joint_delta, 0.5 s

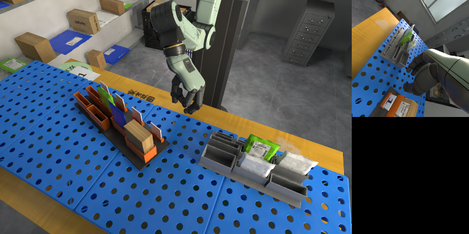R joints 11 18 111 29 -108 -72, 589 -15 291, 19 -20 -96, 36 92 -12, 35, tips 19 29 148, 31 83 150, 9 84 150, -13 48 80. Torso joints 730. Camera 1048 95 774, -62 -18 -76, -29 96 1

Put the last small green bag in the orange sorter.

R371498496547503202501t500499500i500501500m500500500r500500499
